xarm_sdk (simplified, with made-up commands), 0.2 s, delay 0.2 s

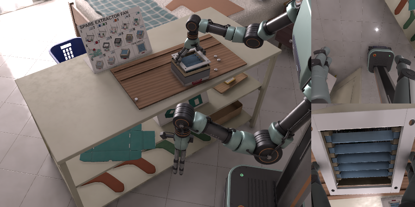R 556 -399 128, 0 0 -100, 79 61 0, 126, tips 0 -92 134, 12 90 136, -12 90 136. L 512 318 193, 0 0 -100, 0 -100 0, 126, tips 0 75 145, 12 -74 147, -12 -74 147. Base. Camera 450 1028 1214, 15 -68 -71, -98 -20 -2
right.set_servo_cartesian([556.4, -398.9, 127.7, 179.9, -0.2, 127.7])
right.set_gripper_position(850)
right.move_thumb(0.0, -91.8, 134.4)
right.move_index(11.5, 89.9, 136.3)
right.move_middle(-11.5, 89.7, 136.4)
left.set_servo_cartesian([511.8, 317.9, 192.6, 180.0, 0.1, 0.0])
left.set_gripper_position(850)
left.move_thumb(0.0, 75.1, 145.4)
left.move_index(11.5, -74.1, 146.5)
left.move_middle(-11.5, -74.1, 146.5)
base.move(0.0, 0.0, 0.0)

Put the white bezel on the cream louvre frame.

right.set_servo_cartesian([555.9, -398.5, 120.1, 179.9, -0.1, 127.7])
right.move_thumb(0.0, -81.9, 140.3)
right.move_index(11.5, 82.1, 140.6)
right.move_middle(-11.5, 81.6, 140.7)
left.set_servo_cartesian([511.9, 317.8, 192.5, 180.0, 0.1, 0.0])
base.move(-0.1, 0.1, 0.0)
